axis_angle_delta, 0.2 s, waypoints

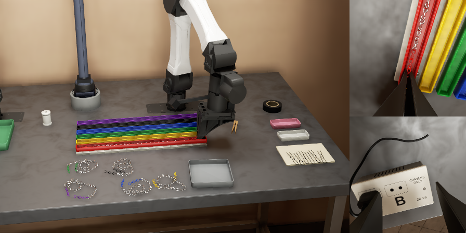R 399 -297 965, -6 6 -100, 5 100 6, 75. L 311 333 881, 1 -6 -100, -100 -4 -1, 4. Camera 1634 78 1650, -88 12 -47, 14 99 0

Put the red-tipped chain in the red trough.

left position: -0.1 0.2 0.0; rotation: -0.39 0.30 0.87 0.8; gripper: 1.9
